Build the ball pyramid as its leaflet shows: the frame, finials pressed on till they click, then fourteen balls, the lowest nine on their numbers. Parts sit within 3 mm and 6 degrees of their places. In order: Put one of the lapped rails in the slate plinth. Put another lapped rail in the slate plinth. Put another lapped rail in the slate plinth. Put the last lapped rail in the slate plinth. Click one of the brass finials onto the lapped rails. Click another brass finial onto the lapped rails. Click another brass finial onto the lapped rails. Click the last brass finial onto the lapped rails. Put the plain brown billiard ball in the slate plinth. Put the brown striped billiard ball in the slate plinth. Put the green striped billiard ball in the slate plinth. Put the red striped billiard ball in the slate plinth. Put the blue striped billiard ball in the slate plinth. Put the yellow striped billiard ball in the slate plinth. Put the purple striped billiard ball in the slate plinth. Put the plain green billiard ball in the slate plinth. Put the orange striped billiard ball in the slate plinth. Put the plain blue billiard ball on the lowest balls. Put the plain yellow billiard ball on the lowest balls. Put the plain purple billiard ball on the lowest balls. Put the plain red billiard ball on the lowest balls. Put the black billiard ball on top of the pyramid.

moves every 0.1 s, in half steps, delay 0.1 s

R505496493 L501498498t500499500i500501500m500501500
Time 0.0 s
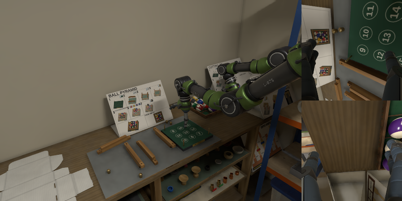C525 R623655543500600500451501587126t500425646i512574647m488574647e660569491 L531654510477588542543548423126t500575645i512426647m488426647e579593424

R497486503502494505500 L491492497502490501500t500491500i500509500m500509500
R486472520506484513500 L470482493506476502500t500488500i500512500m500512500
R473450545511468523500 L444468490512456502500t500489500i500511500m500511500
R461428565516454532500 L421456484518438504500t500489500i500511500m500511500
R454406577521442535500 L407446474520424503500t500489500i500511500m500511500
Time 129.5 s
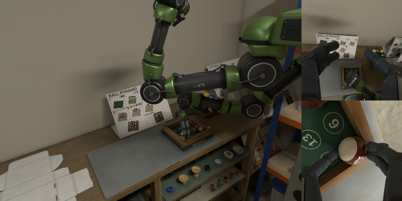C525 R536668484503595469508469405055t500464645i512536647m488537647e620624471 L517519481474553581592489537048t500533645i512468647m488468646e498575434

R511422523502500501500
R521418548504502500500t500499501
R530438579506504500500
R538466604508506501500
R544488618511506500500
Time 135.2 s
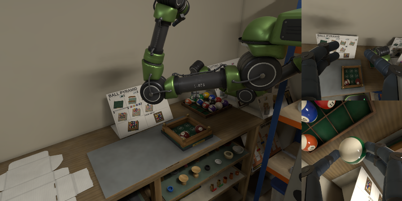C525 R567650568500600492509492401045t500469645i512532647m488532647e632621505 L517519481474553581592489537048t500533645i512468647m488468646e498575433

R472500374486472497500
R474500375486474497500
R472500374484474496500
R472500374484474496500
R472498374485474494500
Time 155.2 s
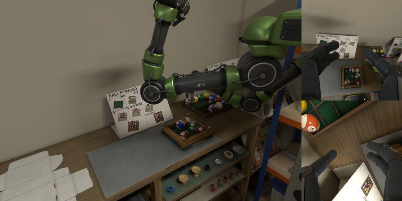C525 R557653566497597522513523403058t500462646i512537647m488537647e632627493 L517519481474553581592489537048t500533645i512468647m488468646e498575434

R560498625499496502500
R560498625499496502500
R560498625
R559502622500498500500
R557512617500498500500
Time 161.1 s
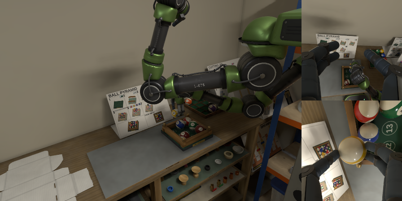C525 R527651516490597523538525411046t500469644i512532646m488532647e622625473 L517519481474553581592489537048t500533645i512468647m488468646e498575434

R481576454499496502500
R492570480
R502556494
R504538500
R504520500
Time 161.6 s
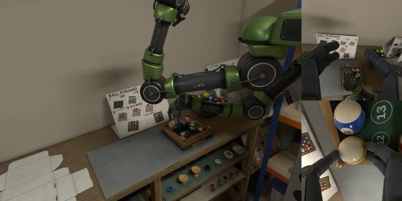C525 R522664506489597523541526412046t500469644i512532646m488532647e621625469 L517519481474553581592489537048t500533645i512468647m488468646e498575434

R503506499
hold
hold
hold
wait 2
R503498499t500513497i500488497m500488497
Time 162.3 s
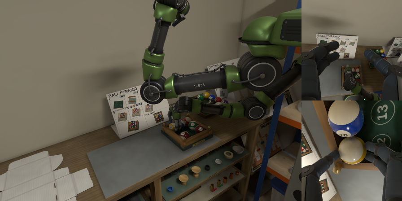C525 R522668506489597523541525412047t500468645i512532646m488532647e622625469 L517519481474553581592489537048t500533645i512468647m488468646e498575434

Rt500501500i500499500m500499500
Rt500499500i500501500m500501500
Rt500498500i500503500m500503500
Rt500497500i500504500m500504500
Ri500503500m500503500
Rt500498500
R504494500t500498500
R504470500
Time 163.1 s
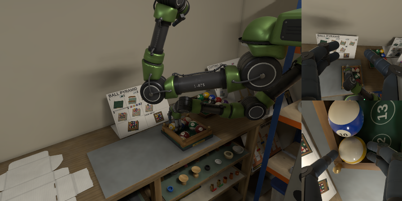C525 R522668506489597523541526412055t500464645i512537647m488537647e621625469 L517519481474553581592489537048t500533645i512468647m488468646e498575434

R511446506t500498501
R537438527498504499500
R569448551495508496500
R593468573493512495500
R604484581491512497500
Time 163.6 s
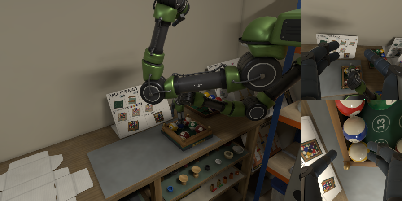C525 R529658512490597522538524411057t500462646i512537647m488537647e624627470 L517519480474553581592489537048t500533645i512468647m488468646e498575434

R608496583491512497500
R608498583491514497500
R608498583491514495500
R608498583491514495500
R607500584491514497500
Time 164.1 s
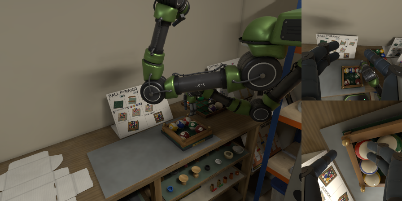C525 R552657531495599515530516406058t500462646i512537647m488537647e636635478 L517519481474553581592489537048t500533645i512468647m488468646e498575434

R607500584491514497500
R607498584492514497500
R608498583492514497500
R608498583490514498500
R608500583490514498500
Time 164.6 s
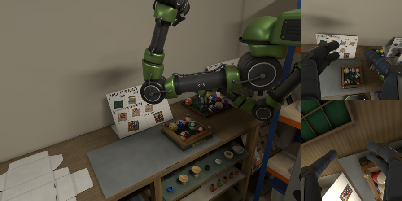C525 R576657550498600509520509402058t500462646i512537647m488537647e646638484 L517519481474553581592489537048t500533645i512468647m488468646e498575434

R608498583490512498500
R606502582492512497500
R596518574492512497500
R582538562494510498500
R554552539496506499500
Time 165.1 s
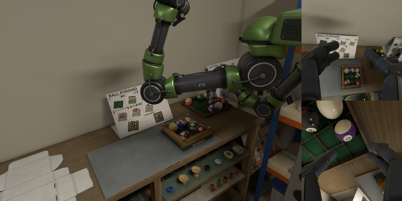C525 R598659568500600501510501401058t500462646i512537647m488537647e654639492 L517519481474553581592489537048t500533645i512468647m488468646e498575433

R527554519
R509538503500502500500
hold
R501504498
hold
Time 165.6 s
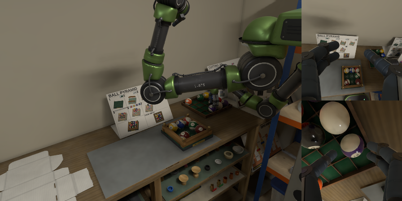C525 R603668571500600500508500400058t500462646i512537647m488537647e658640492 L517519481474553581592489537048t500533645i512468647m488468646e498575433

hold
hold
hold
R503510499
R503524499
R504532500
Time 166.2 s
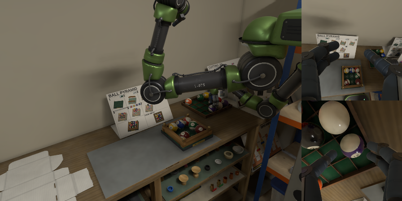C525 R603669571500600500508500400058t500462646i512537647m488537647e658640491 L517519481474553581592489537048t500533645i512468647m488468646e498575433

R504530501
R503520499
hold
R503502499
hold
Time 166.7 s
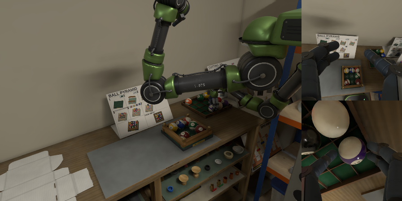C525 R603674571500600500508500400058t500462646i512537647m488537647e659641490 L517519481474553581592489537048t500533645i512468647m488468646e498575433

hold
R503498499500498500500t500505500i500492500m500495500
Ri500490500
Rt500505500i500495500m500495500
Rt500501500i500501500m500495500
Rt500502500i500499500m500499500
Rt500512497i500490498m500492498
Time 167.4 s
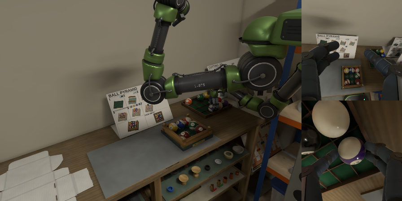C525 R603674571500600500509500400050t500465646i512532647m488533647e659641490 L517519481474553581592489537048t500533645i512468647m488468646e498575433

Rt500522494i500482496m500484496
R502494501t500528490i500477493m500478494
R503470499
R503438499i500476493m500478494
R500402496
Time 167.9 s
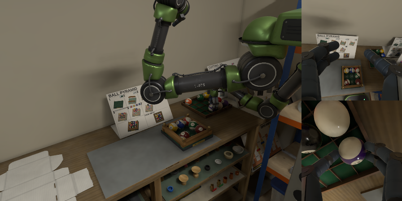C525 R603672571500600500509500400046t500469644i512531646m488532647e659641491 L517519481474553581592489537048t500533645i512468647m488468646e498575433

R493384489499502502500
R468396465497508503500
R442426438492514504500
R420460415490518505500
R411482405490522505500
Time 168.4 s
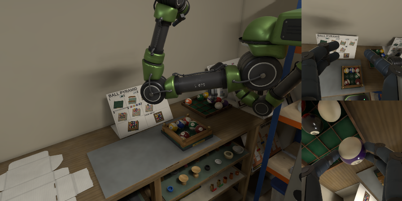C525 R596652564498600498503498400046t500469644i512531647m488532647e652638494 L517519481474553581592489537048t500533645i512468647m488468646e498575433

R408494402489522507500
R408496402491522507500
R408496402491522507500
R409498400491524507500
R409498400491524507500
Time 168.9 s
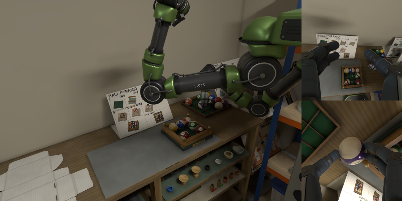C525 R575651542493599491486490401046t500469644i512531647m488532647e642635489 L517519481474553581592489537048t500533645i512468647m488468646e498575433

R408498402490522509500
R408498402490522509500
R408498402492522510500
R409498400492524510500
R411496401492524510500
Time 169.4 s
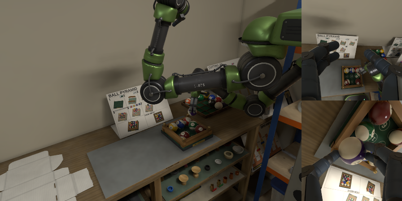C525 R554651520484598487470483406046t500469644i512531647m488532647e631630483 L517519481474553581592489537048t500533645i512468647m488468646e498575434

R411496401492524510500
R412504403492522510500
R421528413495520509500
R436556430495516509500
R463574456
